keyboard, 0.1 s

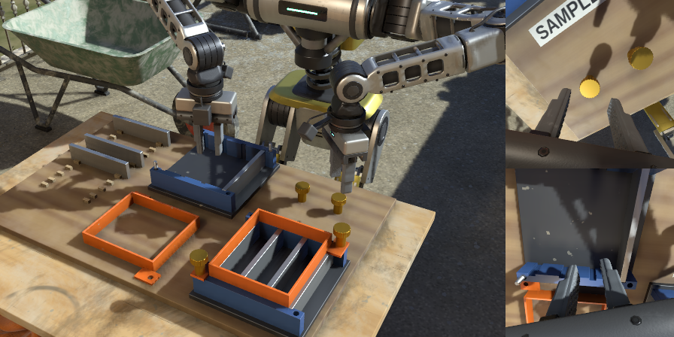R -97 659 1036, 0 100 1, 98 0 -20, 27. L 162 684 957, 0 100 0, -26 0 97, 46. Base. Camera 781, -1 57 82, 100 1 0

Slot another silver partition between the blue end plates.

R> a13 f2 w4 q4 z3
